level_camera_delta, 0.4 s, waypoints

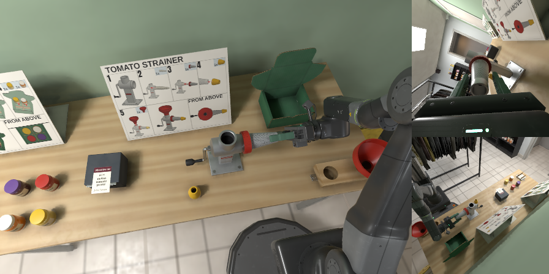R 187 695 320, -98 0 -17, -9 88 46, 55. Base. Camera 844, -3 90 42, 100 3 0

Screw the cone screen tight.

R499499500600500517500 B500500500
